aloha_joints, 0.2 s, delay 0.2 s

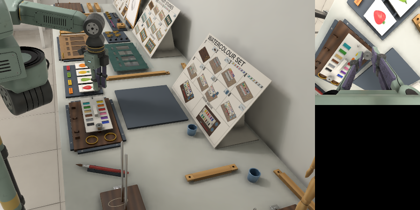R joints -102 110 80 135 69 83 -150, 510 168 89, 1 1 -100, 89 45 1, 23. Torso joints 568. Base. Camera 153 -719 667, 49 65 -58, 83 -56 7
[-1.780, 1.924, 1.391, 2.352, 1.205, 1.442, -2.621, 0.19, 0.568, 0.000, 0.000, 0.000]

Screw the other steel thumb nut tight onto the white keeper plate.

[-1.875, 1.942, 1.386, 2.437, 1.193, 1.408, -2.789, 0.13, 0.568, 0.000, 0.000, 0.000]
